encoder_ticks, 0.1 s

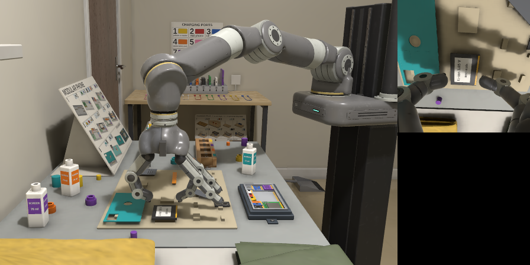R joints -22 74 22 35 -48 88 -156, 733 366 50, 0 0 -100, -97 25 0, 52, tips 0 -39 161, 30 125 157, 0 36 163, -30 122 159. Torso joints 728. Camera 913 1213 407, -29 -93 -23, -96 29 2
1798,2892,2302,2446,1501,3045,275,52,0,-39,161,30,125,157,0,36,163,-30,122,159,728

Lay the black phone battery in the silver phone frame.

1799,2892,2302,2453,1502,3036,283,51,0,-39,161,30,125,157,0,37,162,-30,125,156,728
